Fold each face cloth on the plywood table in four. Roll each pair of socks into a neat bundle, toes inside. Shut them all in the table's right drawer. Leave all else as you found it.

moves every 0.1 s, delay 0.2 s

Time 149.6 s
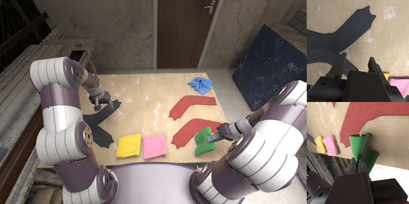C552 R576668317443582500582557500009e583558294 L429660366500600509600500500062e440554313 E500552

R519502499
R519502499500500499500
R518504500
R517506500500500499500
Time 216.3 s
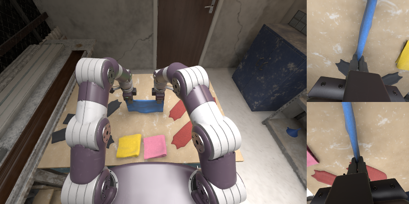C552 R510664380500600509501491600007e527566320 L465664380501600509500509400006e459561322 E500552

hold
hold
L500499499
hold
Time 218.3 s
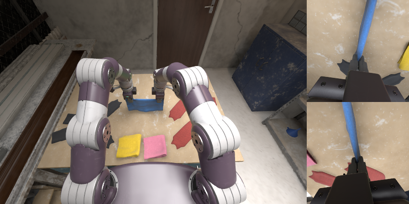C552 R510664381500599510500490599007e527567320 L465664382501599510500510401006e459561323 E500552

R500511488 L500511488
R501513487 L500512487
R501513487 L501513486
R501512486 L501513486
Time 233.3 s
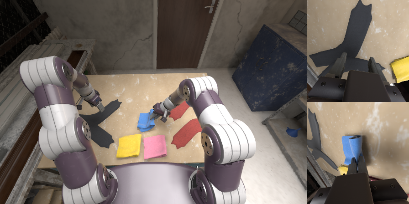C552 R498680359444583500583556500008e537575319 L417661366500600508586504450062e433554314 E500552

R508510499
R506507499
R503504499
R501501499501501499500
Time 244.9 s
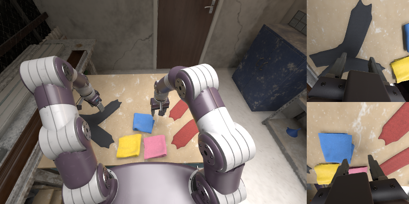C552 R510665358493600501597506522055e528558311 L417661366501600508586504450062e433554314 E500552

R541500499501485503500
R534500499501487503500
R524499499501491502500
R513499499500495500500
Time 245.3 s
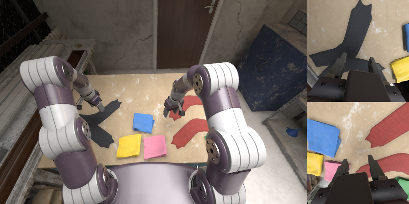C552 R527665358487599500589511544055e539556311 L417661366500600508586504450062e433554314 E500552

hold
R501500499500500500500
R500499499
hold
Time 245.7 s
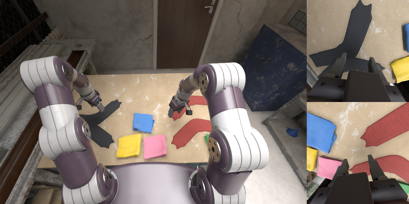C552 R532665358486599500586512550055e543556311 L417661366500600508586504450062e433554314 E500552

hold
hold
L510500498500503500484
L521501498500507500500
L532502498499512501500
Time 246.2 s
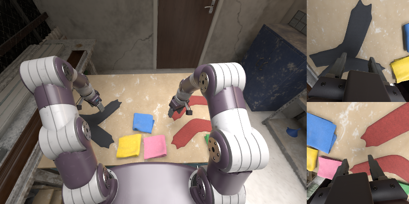C552 R532665358486599500586512550055e543556311 L417661366500600508586504450062e433554314 E500552

L541504497498516501500
L543506496498517501500
L542506497498517500500
L541507497498517500500
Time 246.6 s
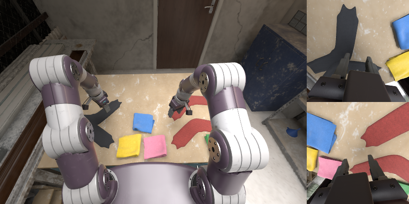C552 R532665358486599500586512550055e543556311 L430662365500600506577504436046e440554315 E500552

L540508497498517500500
L539508497498517500500
L538509497498517500500
L536510497498517500500
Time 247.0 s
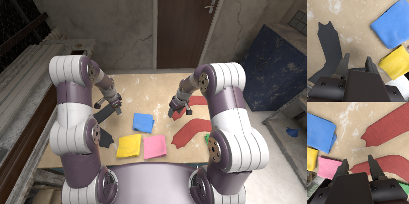C552 R532665358486599500586512550055e543556311 L447666364500600503558502418046e449555317 E500552

L535510497498516500500
L537511497498514499500
L538513497499513499500
L539514498499513499500
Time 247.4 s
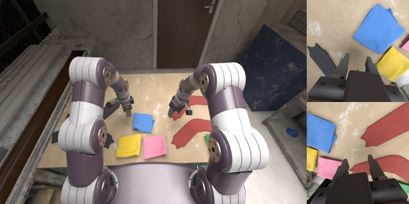C552 R532665358486599500586512550055e543556311 L463670363500600500535500406046e459558320 E500552

L538515498498512499500
L534516498498512499500
L527516498499512499500
L517514499499510499500
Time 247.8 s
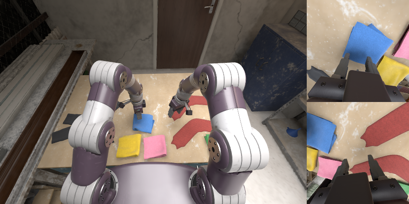C552 R532665358486599500586512550055e543556311 L480677362500600497517497401046e469564323 E500552

L509513499499508499500
L503512499500505499500
L500511500
L499510499
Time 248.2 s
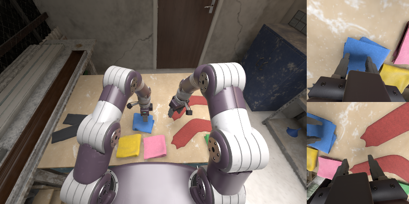C552 R532665358486599500586512550055e543556311 L488683361499600494501494400046e475570325 E500552

L499510499
L500508499
L500505499
hold
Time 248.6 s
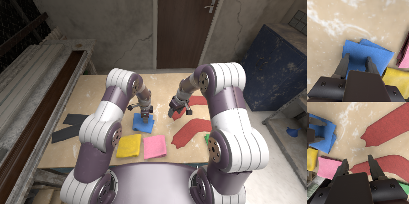C552 R532665358486599500586512550055e543556311 L488688362500600494499494400046e475574327 E500552

hold
hold
L499502499500500500490
L499502499500500500490
L500502499500500500493
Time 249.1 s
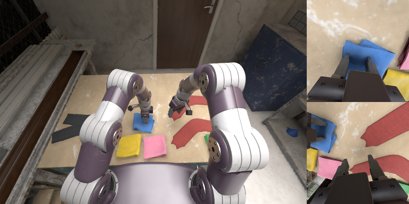C552 R532665358486599500586512550055e543556311 L489689362500600495499495400046e475575327 E500552

hold
hold
hold
L499502498500500500490
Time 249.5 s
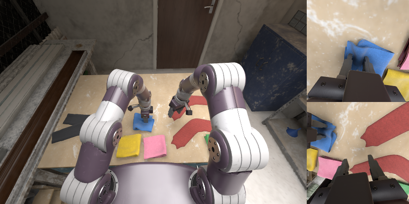C552 R532665358486599500586512550055e543556311 L489689362500600495499495400031e475575327 E500552

L499502498500500500490
L499502499500500500493
hold
hold
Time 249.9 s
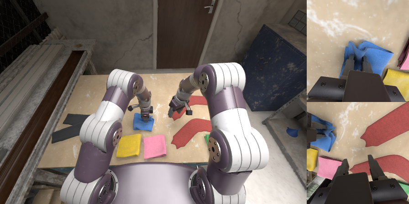C552 R532665358486599500586512550055e543556311 L488689362500600495499495400018e475575327 E500552

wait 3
L500502499500500500491
L500502499500500500491
L499502499500500500493
L499502499500500500493
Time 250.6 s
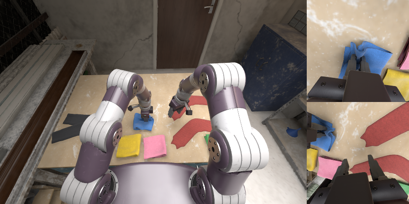C552 R532665358486599500586512550055e543556311 L489689362500600495499495400013e475575327 E500552

L499502499500500500494
L499502499500500500494
L499502499500500500494
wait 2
L499497499501500500500
L498492499
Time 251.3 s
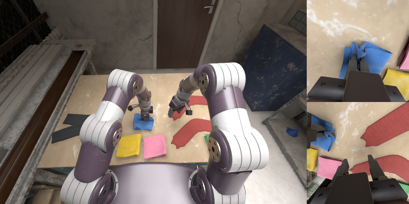C552 R532665358486599500586512550055e543556311 L489689362500600494499494400011e475575327 E500552

L497487499502500500500
L496483498503500500500
L494481497
L493483496502500500500
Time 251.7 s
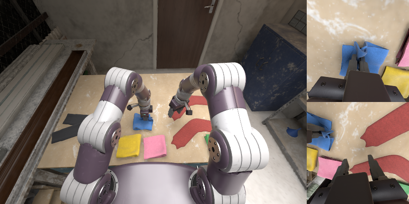C552 R532665358486599500586512550055e543556311 L488685361500600497499497400010e475572326 E500552

L493486496502500499500
L492488496501500498500
L491489495500500497500
L489490493500500496500
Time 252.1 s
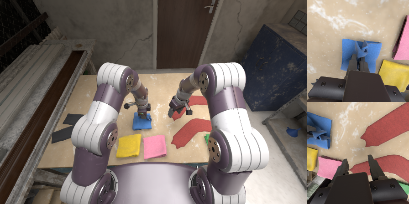C552 R532665358486599500586512550055e543556311 L485679360501600500499500400010e472565322 E500552

L487491492500500495500
L485492492500500495500
L484493492500500496500
L484494491500500496500
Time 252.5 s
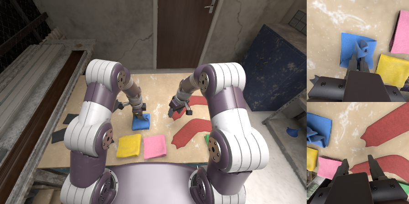C552 R532665358486599500586512550055e543556311 L480675358508600500499500400010e467560320 E500552

L486496492499500497500
L489498494499500498500
L494499496
hold
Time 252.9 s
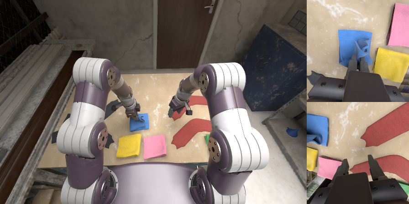C552 R532665358486599500586512550055e543556311 L474673355514599500499500400010e461557318 E500552

hold
hold
hold
hold
hold
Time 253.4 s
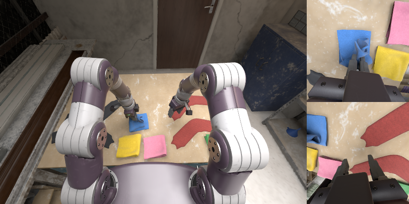C552 R532665358486599500586512550055e543556311 L473673354514599499499500400010e460557318 E500552

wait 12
L501500503500499500500
L502500508500499501500
L504502512500498502500
L505503514501498503500
L505504514501497503500
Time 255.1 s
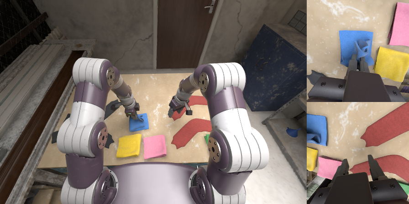C552 R532665358486599500586512550055e543556311 L473673357513599499501499400010e460558319 E500552

L505505514500497503500
L505507512500498503500
L504508510500498503500
L504508509501497503500
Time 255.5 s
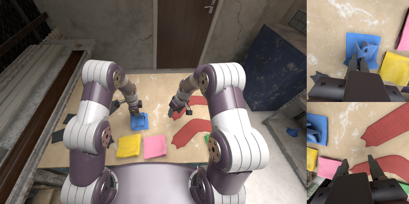C552 R532665358486599500586512550055e543556311 L476676363508600499505499400010e463562322 E500552

L504508507501497502500
L503509506500498502500
L503510505500498502500
L503513503500498502500
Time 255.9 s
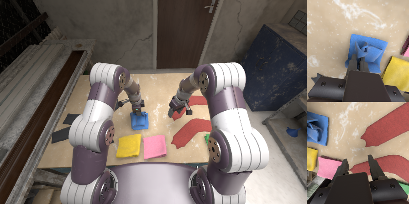C552 R532665358486599500586512550055e543556311 L477680367504600500508499400010e466567325 E500552

L503514502501498502500
L502511501
L501508501500499501500
L500504500
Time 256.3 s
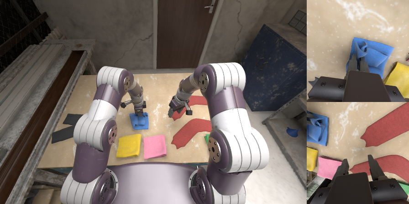C552 R532665357486599500586512550055e543556311 L479686369501600500511500401010e468572327 E500552

hold
hold
hold
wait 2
L499500499
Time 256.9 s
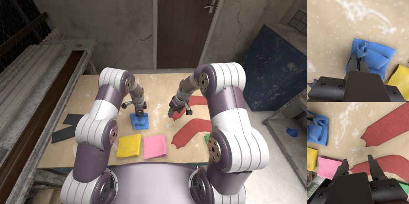C552 R532665358486599500586512550055e543556311 L479687369500600499512499401010e469574329 E500552

hold
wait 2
L500495498499499500500
L500490497497499500500
L501486496494498500500
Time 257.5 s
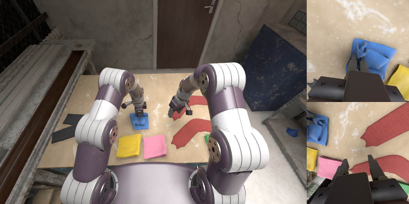C552 R532665358486599500586512550055e543556311 L479687369500600499512499401010e469574329 E500552

L502484495493498500500
L503486494492498500500
L504489494492497500500
L504493494493497500500
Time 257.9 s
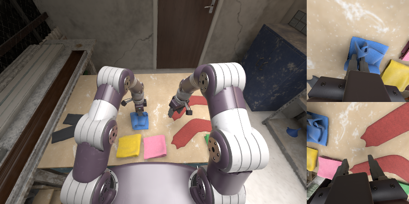C552 R532665358486599500586512550055e543556311 L479681367500600491514491401010e468572328 E500552

L505497495495497501500
L508499496497496501500
L511500495498496501500
L514500496498496500500
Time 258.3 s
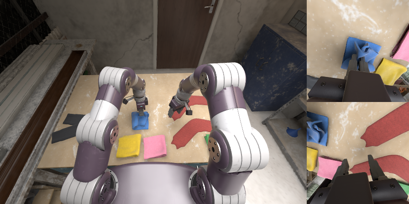C552 R532665357486599500586512550055e543556311 L481679365500598482519482403010e469573328 E500552

L515500496498496500500
L513501496499496500500
L509501497500497500500
L505500498
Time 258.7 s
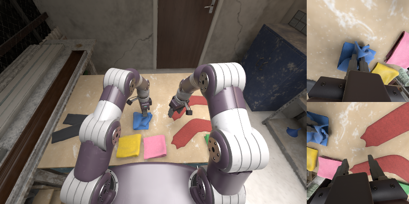C552 R532665357486599500586512550055e543556311 L487679364500598479525480405010e472574328 E500552

hold
hold
hold
L498501499501501500500
L496504499502502500500
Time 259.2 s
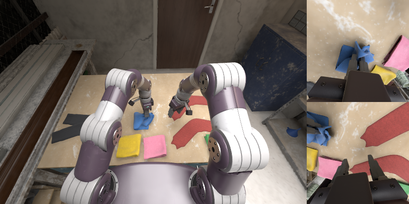C552 R532665358486599500586512550055e543556311 L489680363501598479527480406010e474575328 E500552

L494507500504503500500
L493509500506503500500
L492509500507504499500
L491508500508505499500
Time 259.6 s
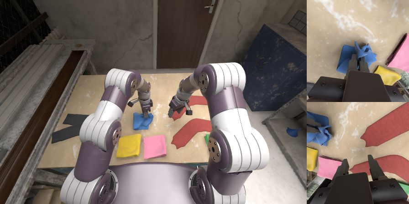C552 R532665357486599500586512550055e543556311 L488682364500599483524484404010e473575328 E500552

L490507500508506500500
L490506500507507500500
L492505500506507500500
L494503500505505500500
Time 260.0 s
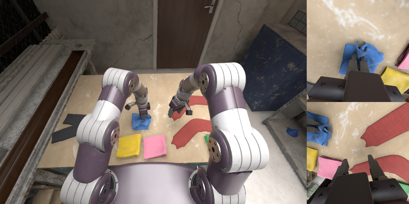C552 R532665358486599500586512550055e543556311 L484686364500600494516494401010e472573327 E500552

L496501500
hold
hold
hold
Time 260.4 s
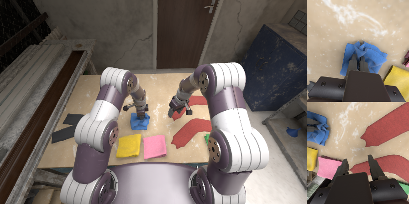C552 R532665358486599500586512550055e543556311 L482688365500600500510500401010e471573327 E500552

L500500499500500500540
hold
hold
hold
hold
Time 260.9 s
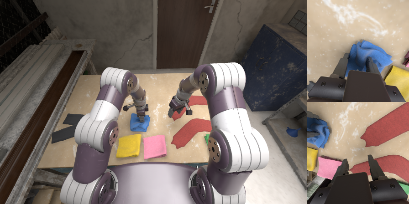C552 R532665358486599500586512550055e543556311 L482688365500600499510499401050e471573327 E500552

hold
L499495499
L499490499
L499485500
L500482500
L499482500
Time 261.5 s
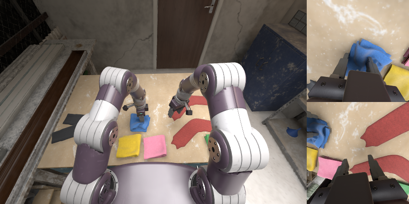C552 R532665357486599500586512550055e543556311 L482686364500600499510499401050e470571326 E500552

L498483499
L496485499500500499500
L492486499500500497500
L484487499500500496500
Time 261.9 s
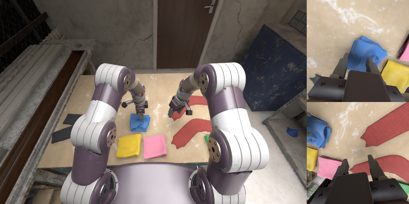C552 R532665358486599500586512550055e543556311 L481679365500600500510500401050e469566323 E500552

L476487498500500496500
L469488497500500496500
L463489496500500496500
L457490496500500496500
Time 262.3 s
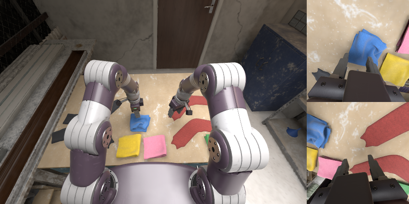C552 R532665358486599500586512550055e543556311 L475673365506600500510499400050e463561321 E500552

L455492496500500496500
L461494497500500497500
L471496497
L484497498500500500500
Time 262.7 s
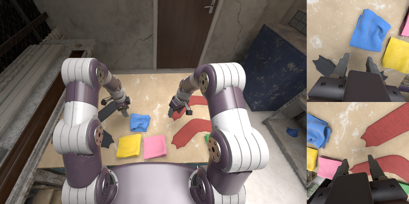C552 R532665358486599500586512550055e543556311 L457669363513599500510499400050e450558319 E500552

hold
hold
hold
hold
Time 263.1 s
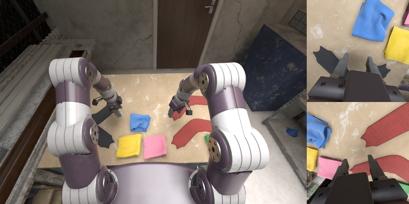C552 R532665358486599500586512550055e543556311 L449668363514599500510499400050e445557318 E500552

hold
L511500501
L523502503500501502500
L535503504500502503500
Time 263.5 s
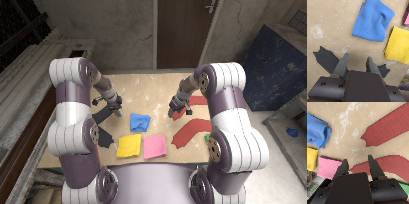C552 R532665358486599500586512550055e543556311 L449668363514599500510499400050e446557318 E500552

L542504505500503503500
L544505506501503503500
L541506506501503503500
L536506505500503504500
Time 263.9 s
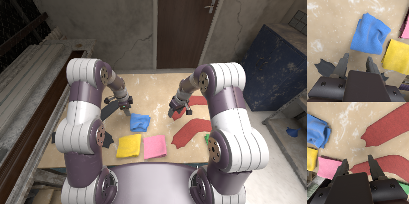C552 R532665358486599500586512550055e543556311 L465670365509600499507499400050e455559320 E500552

L532507504500503504500
L527507503501503503500
L521507502501503502500
L515508500501502502500
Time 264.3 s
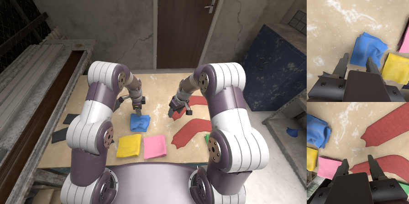C552 R532665358486599500586512550055e543556311 L480673368503600499502499400050e466563322 E500552

L511508499
L508509499
L506510499
L506511499500500500500
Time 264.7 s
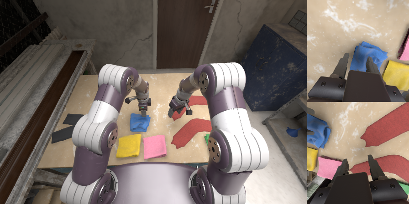C552 R532665358486599500586512550055e543556311 L487677368500600500500500400050e472567323 E500552

L505512499
L504512498
L503513498
L502510498
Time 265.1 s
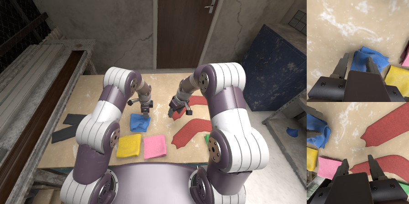C552 R532665358486599500586512550055e543556311 L489682368500600500500500400050e474571325 E500552

L500507498
L499503499
hold
L500499499
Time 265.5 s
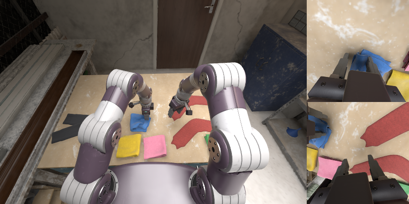C552 R532665358486599500586512550055e543556311 L490687367500600500500500400050e475574326 E500552

hold
L500500499500500500482
L500501498
L499502497
L499502498
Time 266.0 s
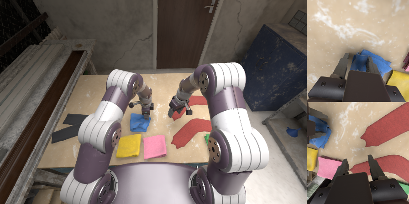C552 R532665358486599500586512550055e543556311 L490687367500600500500500400037e475575327 E500552

hold
L500499499
hold
L500499499500500500490
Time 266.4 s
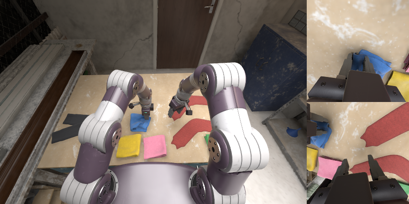C552 R532665358486599500586512550055e543556311 L490688367500600500500500400032e475575327 E500552

L500499499500500500490
L500499499500500500490
L499500499500500500494
hold
hold
